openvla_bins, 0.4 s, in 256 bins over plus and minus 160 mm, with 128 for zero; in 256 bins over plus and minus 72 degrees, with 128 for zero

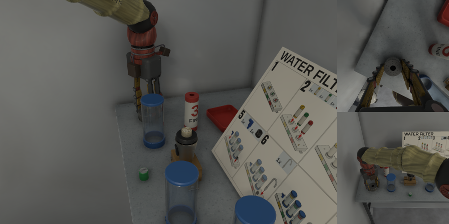R -65 -5 857, 1 85 53, 73 35 -58, 52. Camera 474, -1 -85 -53

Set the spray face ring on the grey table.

128 128 128 128 128 128 123
